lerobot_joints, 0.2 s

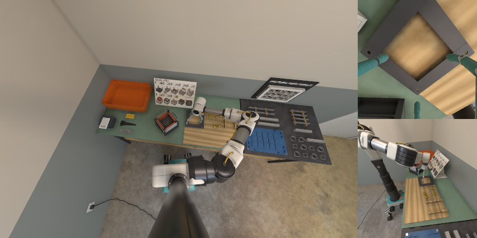R joints 73 48 -102 109 79 -67 -123, 487 -175 851, -10 13 -99, -99 -10 8, 142, tips 0 -77 200, 67 39 200, -67 39 199. Torso joints 473. Base. Camera 36 -13 1974, 39 -2 -92, -7 -100 0
{"j1.pos": 73.4, "j2.pos": 48.2, "j3.pos": -102.1, "j4.pos": 108.9, "j5.pos": 79.1, "j6.pos": -66.7, "j7.pos": -123.1, "grip.pos": 81, "thumb_x.pos": 0.0, "thumb_y.pos": -77.2, "thumb_z.pos": 199.7, "index_x.pos": 66.9, "index_y.pos": 38.6, "index_z.pos": 199.6, "middle_x.pos": -67.0, "middle_y.pos": 38.6, "middle_z.pos": 199.4, "t1.pos": 473.3, "forward.pos": 0.0, "left.pos": 0.0, "turn_left.pos": 0.0}

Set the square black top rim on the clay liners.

{"j1.pos": 71.0, "j2.pos": 47.0, "j3.pos": -102.8, "j4.pos": 106.6, "j5.pos": 77.2, "j6.pos": -64.6, "j7.pos": -123.5, "grip.pos": 82, "thumb_x.pos": 0.0, "thumb_y.pos": -78.7, "thumb_z.pos": 199.8, "index_x.pos": 68.4, "index_y.pos": 39.6, "index_z.pos": 199.7, "middle_x.pos": -68.6, "middle_y.pos": 39.6, "middle_z.pos": 199.4, "t1.pos": 473.2, "forward.pos": 0.1, "left.pos": 0.0, "turn_left.pos": 0.0}
